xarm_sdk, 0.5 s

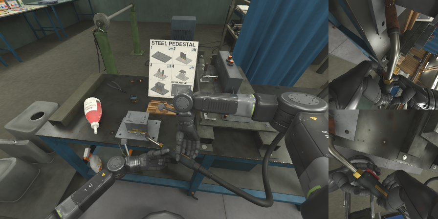R 314 -113 111, -77 34 -54, 30 -55 -78, 31, tips 13 23 125, 19 68 125, 3 69 125, -13 69 121, -28 65 109. L 352 -84 92, -11 -83 54, -30 55 78, 59, tips 15 -10 124, 23 -84 125, 7 -84 125, -10 -40 66, -21 -39 59. Base. Head -8 42. Camera 79 -15 610, 70 -10 -70, -14 -99 0
right.set_servo_cartesian([314.1, -113.4, 110.7, -125.0, 18.6, 53.3])
right.set_gripper_position(270)
right.move_thumb(13.4, 23.0, 124.8)
right.move_index(18.9, 68.2, 125.4)
right.move_middle(2.8, 68.8, 124.5)
right.move_ring(-12.9, 69.2, 121.2)
right.move_little(-28.1, 65.1, 108.9)
left.set_servo_cartesian([351.6, -83.5, 92.0, 55.2, -17.8, 4.6])
left.set_gripper_position(523)
left.move_thumb(15.0, -9.6, 124.3)
left.move_index(23.2, -83.5, 125.1)
left.move_middle(6.6, -83.8, 125.3)
left.move_ring(-9.7, -40.2, 65.7)
left.move_little(-21.0, -39.4, 59.3)
base.move(0.0, 0.0, 0.0)
head.move(-8.1, 42.1)

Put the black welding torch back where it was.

right.set_servo_cartesian([313.4, -119.5, 112.5, -124.9, 18.7, 52.6])
right.set_gripper_position(136)
right.move_thumb(16.5, 66.0, 105.8)
right.move_index(20.3, 42.1, 115.7)
right.move_middle(4.0, 54.0, 118.8)
right.move_ring(-12.1, 62.4, 119.6)
right.move_little(-30.1, 62.0, 108.9)
left.set_servo_cartesian([348.5, -89.0, 93.3, 55.9, -18.0, 5.5])
left.set_gripper_position(514)
left.move_thumb(15.0, -10.6, 124.3)
left.move_index(23.0, -83.6, 125.1)
left.move_middle(6.6, -84.1, 125.2)
left.move_ring(-9.8, -40.3, 65.6)
left.move_little(-20.7, -39.4, 59.3)
base.move(0.1, 0.1, 0.0)
